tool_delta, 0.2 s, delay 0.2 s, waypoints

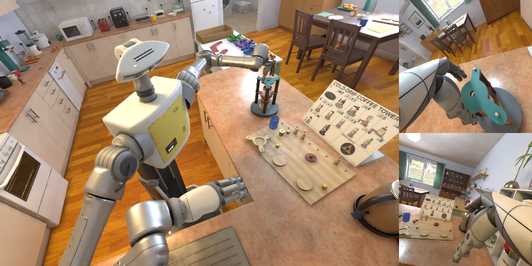R -1 511 259, 44 77 46, 85 -52 5, 104, tips 9 -10 133, 25 112 135, 7 113 135, -11 113 131. L 366 662 1106, 0 100 0, -67 0 -74, 93, tips 10 4 134, 25 -105 135, 7 -105 135, -11 -43 70. Base. Camera 927, -9 71 70, 99 13 0

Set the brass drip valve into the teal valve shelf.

R500500500500500501500t500500500i500500500r500500500 L500501486500500500499t500499500i500500500m500501500r500500501 B500500500
